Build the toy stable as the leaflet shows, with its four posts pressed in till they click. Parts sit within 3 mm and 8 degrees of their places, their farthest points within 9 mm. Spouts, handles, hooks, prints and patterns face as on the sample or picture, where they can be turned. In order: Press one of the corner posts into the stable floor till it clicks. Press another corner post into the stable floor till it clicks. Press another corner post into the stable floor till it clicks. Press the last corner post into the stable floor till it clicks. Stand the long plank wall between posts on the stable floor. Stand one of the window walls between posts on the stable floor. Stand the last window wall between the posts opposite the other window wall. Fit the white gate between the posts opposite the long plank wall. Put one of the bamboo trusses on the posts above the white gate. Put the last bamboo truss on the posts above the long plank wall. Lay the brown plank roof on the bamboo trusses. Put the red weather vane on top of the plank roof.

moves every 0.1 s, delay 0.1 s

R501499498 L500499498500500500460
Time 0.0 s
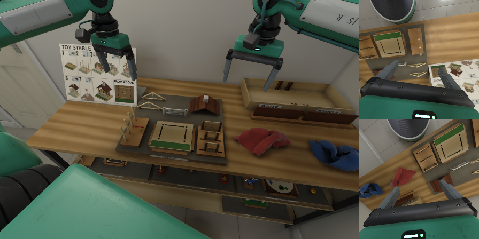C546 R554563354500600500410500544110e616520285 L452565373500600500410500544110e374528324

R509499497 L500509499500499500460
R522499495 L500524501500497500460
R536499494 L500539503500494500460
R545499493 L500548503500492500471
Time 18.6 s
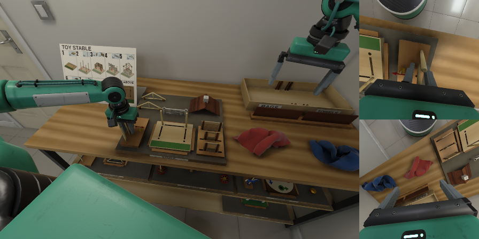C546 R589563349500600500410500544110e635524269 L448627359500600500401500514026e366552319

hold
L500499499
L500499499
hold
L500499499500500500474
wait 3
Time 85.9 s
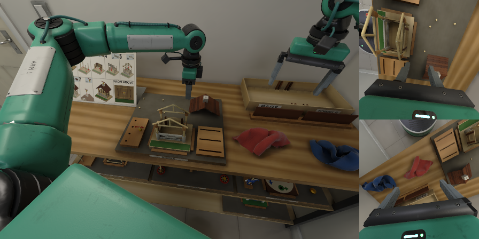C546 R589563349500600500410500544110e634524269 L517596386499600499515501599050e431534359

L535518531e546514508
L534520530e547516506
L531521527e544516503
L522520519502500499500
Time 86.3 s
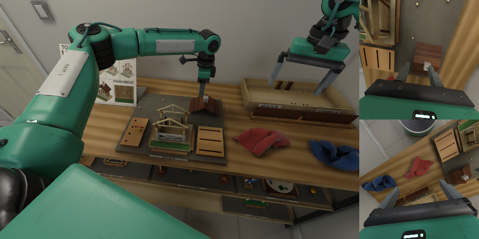C546 R589563349500600500410500544110e634524269 L531603398499600499515501599050e445538361

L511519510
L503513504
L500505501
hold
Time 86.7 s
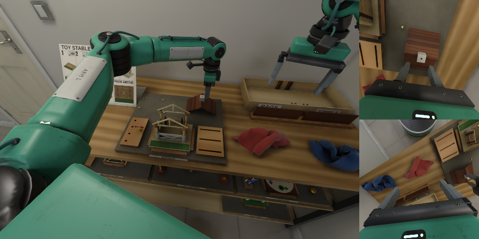C546 R589563348500600500410500544110e634524269 L537610404500600500515500599050e454543362

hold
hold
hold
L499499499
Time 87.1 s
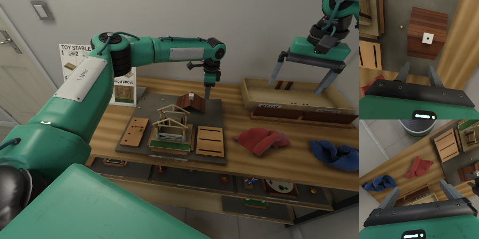C546 R589563349500600500410500544110e634524269 L537611404500600500515500599050e454543362

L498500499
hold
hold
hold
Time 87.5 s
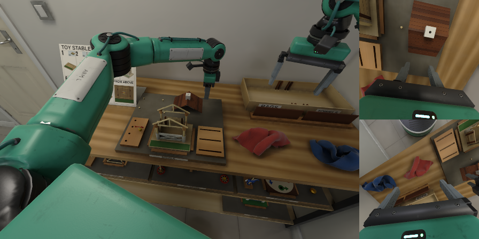C546 R589563349500600500410500544110e634524269 L537611404500600500515500599050e453543362

hold
L500498499
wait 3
L488499502
L475499506
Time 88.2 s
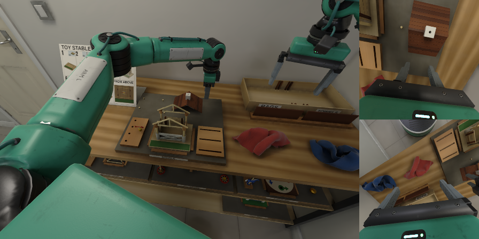C546 R589563349500600500410500544110e634524269 L537611404500600500515500599050e454543362

L462499509500499500500e473499500
L456500510e469499499
L461499509e474502499
L473499506e484502499
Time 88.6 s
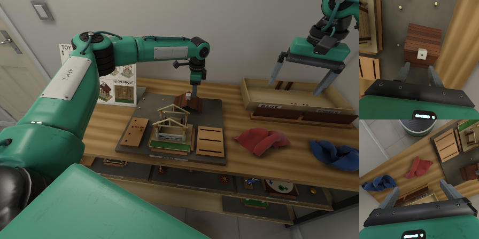C546 R589563349500600500410500544110e634524269 L521611409500600501514499599050e442543362

L486499502
hold
hold
hold
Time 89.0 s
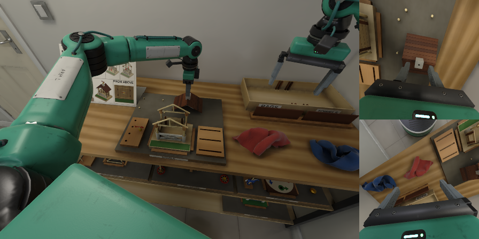C546 R589563349500600500410500544110e634524269 L515611410500600500514500599050e435543361

hold
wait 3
L500508499
L500516499
L500518499
